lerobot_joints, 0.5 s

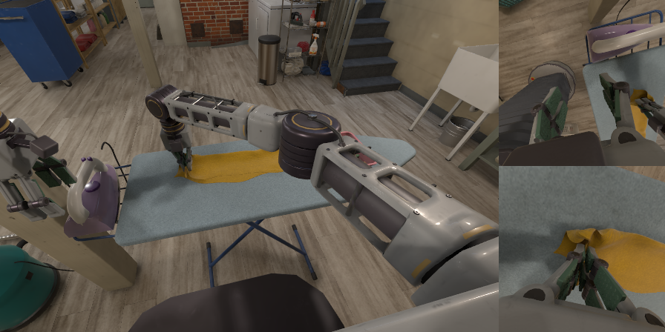R joints 83 -5 -88 44 82 -89 54, 669 79 926, -2 -5 -100, -7 -100 5, 3. L joints 103 75 -87 125 -79 100 -36, 438 302 1110, 1 0 -100, 100 4 1, 70. Torso joints 360. Camera 106 -15 1447, 69 -16 -71, -22 -98 0
{"right_j1.pos": 82.6, "right_j2.pos": -5.0, "right_j3.pos": -88.4, "right_j4.pos": 44.3, "right_j5.pos": 82.0, "right_j6.pos": -89.0, "right_j7.pos": 53.8, "right_grip.pos": 3, "left_j1.pos": 103.1, "left_j2.pos": 74.6, "left_j3.pos": -87.1, "left_j4.pos": 125.0, "left_j5.pos": -78.7, "left_j6.pos": 100.2, "left_j7.pos": -36.1, "left_grip.pos": 63, "t1.pos": 359.8}

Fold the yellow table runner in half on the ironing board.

{"right_j1.pos": 80.9, "right_j2.pos": -5.4, "right_j3.pos": -88.8, "right_j4.pos": 43.4, "right_j5.pos": 80.8, "right_j6.pos": -87.4, "right_j7.pos": 53.4, "right_grip.pos": 0, "left_j1.pos": 103.1, "left_j2.pos": 74.6, "left_j3.pos": -87.1, "left_j4.pos": 125.0, "left_j5.pos": -78.7, "left_j6.pos": 100.2, "left_j7.pos": -36.1, "left_grip.pos": 63, "t1.pos": 359.9}
